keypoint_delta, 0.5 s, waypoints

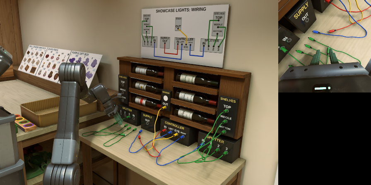R -104 550 1365, 53 85 -2, -4 0 -100, 30. Base. Camera 1414, 0 26 97, 100 -1 0

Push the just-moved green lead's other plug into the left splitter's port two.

R482487549456500562511500576
